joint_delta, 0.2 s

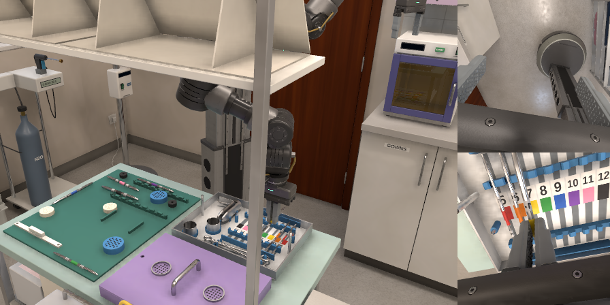R joints 80 33 -104 79 -69 -4 23, 559 -291 73, -1 0 -100, -91 -41 1, 6. L joints -11 140 26 114 -72 47 139, 400 413 510, 0 0 -100, 0 -100 0, 110. Torso joints 927. Base. Camera 1314 -957 760, -75 50 -43, 55 83 1

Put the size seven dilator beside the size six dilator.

R480494496480521490486495 L501499500501500500500500 B500500500
